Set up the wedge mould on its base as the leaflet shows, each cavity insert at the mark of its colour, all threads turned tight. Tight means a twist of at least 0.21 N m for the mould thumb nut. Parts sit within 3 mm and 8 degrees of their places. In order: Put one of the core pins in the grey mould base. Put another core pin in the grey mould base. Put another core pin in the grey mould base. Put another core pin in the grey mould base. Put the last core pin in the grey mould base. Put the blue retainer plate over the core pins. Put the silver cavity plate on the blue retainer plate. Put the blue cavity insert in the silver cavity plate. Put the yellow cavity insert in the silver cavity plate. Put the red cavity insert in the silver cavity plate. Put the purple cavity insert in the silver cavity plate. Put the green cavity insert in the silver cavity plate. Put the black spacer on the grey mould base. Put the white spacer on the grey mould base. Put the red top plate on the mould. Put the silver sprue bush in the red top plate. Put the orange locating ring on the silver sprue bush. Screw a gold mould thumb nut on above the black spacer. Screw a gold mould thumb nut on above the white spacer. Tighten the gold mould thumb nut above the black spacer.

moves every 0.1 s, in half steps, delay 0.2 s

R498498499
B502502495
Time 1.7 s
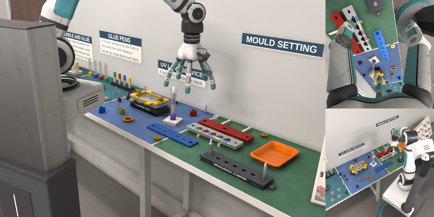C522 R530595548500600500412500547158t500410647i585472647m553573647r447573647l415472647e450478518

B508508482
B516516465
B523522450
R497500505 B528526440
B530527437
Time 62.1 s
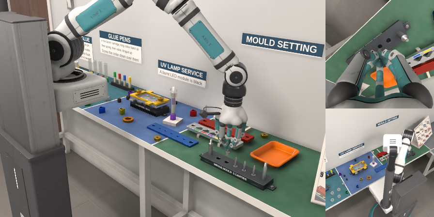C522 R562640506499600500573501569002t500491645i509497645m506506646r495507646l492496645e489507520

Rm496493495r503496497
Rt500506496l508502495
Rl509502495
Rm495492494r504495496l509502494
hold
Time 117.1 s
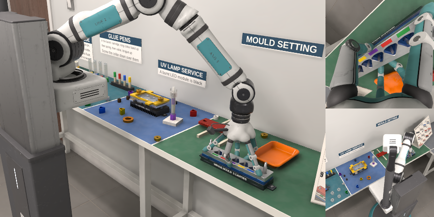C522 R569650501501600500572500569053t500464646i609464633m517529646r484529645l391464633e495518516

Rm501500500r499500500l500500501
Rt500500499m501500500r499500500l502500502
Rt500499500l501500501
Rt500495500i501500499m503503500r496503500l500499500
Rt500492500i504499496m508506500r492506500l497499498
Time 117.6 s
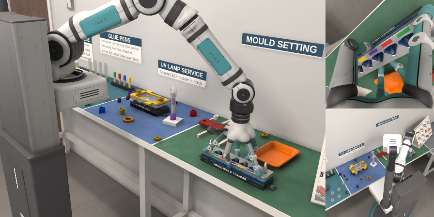C522 R569650501500600500572500569058t500461646i607465634m518532646r482532646l392464633e495518516

Rt500494500m510507500r490506500l496499497
R498498502t500498500m506503500r494503500
Ri505499496l497500498
Ri506499495l498500498
R498492500
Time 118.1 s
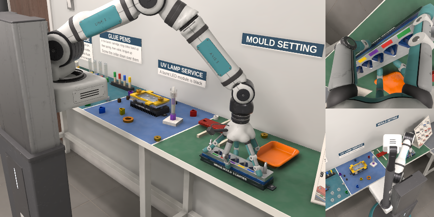C522 R569650501500600500572500569075t500455646i608465634m527537646r473537646l388463630e495518516

R498482500i504499496
R498470500i501499498l497499497
R498460500r500499501
R498464500i502499498
Ri502499498
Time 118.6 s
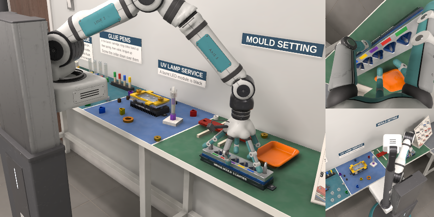C522 R569645501501600500573500569075t500455646i610464632m527537646r473537646l389464631e493514517

hold
Ri502499498
hold
R496484501t500502501m498498501r503497500l499499498
R493460505t500506501i501500499m496495501r505494500
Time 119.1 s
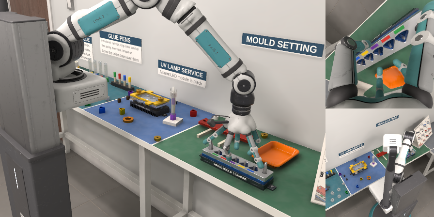C522 R569643501501600500573500569075t500455646i612463630m527537646r473536647l389464631e493514517

R479446519t500509500m495492500r506492500
R457448539t500511500m494491500r507491500l497499497
R435460560t500511500m493491500r507491500
R418476577t500505500m493491500r503495500
R410488584t500505500m497495500r503495500
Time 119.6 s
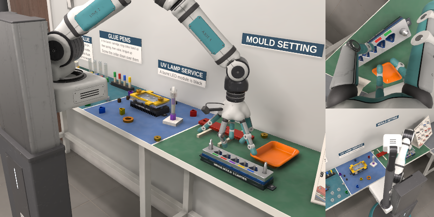C522 R560632509501600500573499569050t500467647i611464631m520528647r481526647l391464632e484501522

R408494588t500502499m499499499r501498499
R406496587t500508497i501500499m497496497r504494497l498500498
R406498585t500502500i502499498m499498500r501499500l497499497
R408498586t500503499m498497499r502498499l497499497
R408498588t500507497i499500500m496494497r505494497l499500499
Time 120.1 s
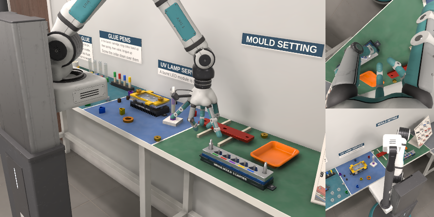C522 R538630530501600499573499569035t500475645i610464632m516522645r485520645l391464633e473490531

R408498588t500499501i502500498m500500501r499501501l496499496
R408500586l496499496
R410500588502500502500i503499498r497504502l496499496
R413498591
R419498596i503499497
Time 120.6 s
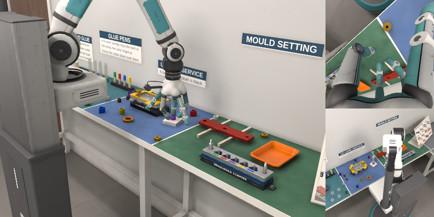C522 R512630555501600499573500569034t500475646i610465632m515520646r485520646l391465633e460482541

R422498598
R424500599
R424500601
R420498598
R415498593504498503500
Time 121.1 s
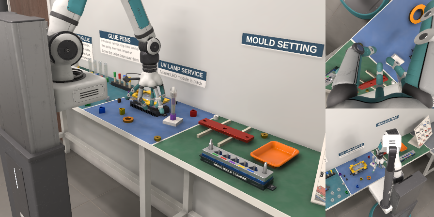C522 R488630584501600499573500569036t500474647i613464629m515521647r485521646l391465633e448479554

R410498586
R403498581
R400498576
R398500574
R398500572
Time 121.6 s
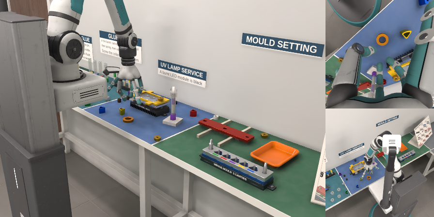C522 R465630605501600499572500569036t500474647i613463629m515521647r485521646l391465633e439479562

R403502570
R418508561
R441514547
R467514529
R488506512
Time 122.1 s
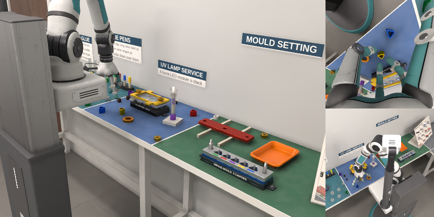C522 R439632624501600500572500569036t500474647i613463629m515521647r485521646l391465633e428482574

hold
hold
hold
hold
hold
R503498496
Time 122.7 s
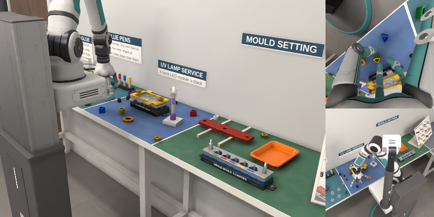C522 R437633626500600500572500569036t500474647i613463629m515521647r485521646l391465633e427483575

R505500497
hold
R500498498
hold
R498498498500494500500t500501500
R489502502500464500500r501499500
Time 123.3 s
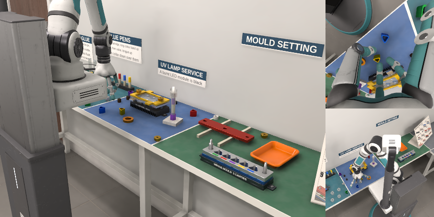C522 R437633626500600500572500569036t500474647i613463629m515521647r485521646l391465633e427483575

R481506507500432500500
R480510509500418500500
R483510507500414500500
R485512504500414500500
R489514504500414500500
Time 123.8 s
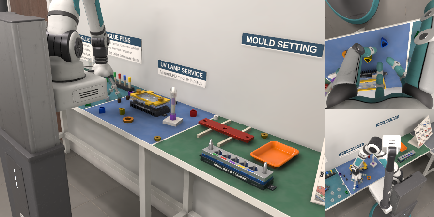C522 R433636628500600500520500598035t500475647i613464629m515521647r485520646l391465633e426484578

R491518503500414500500
R492524501500420500500
R494532501502446500500
R496538499502476500500
R498526498500492500500
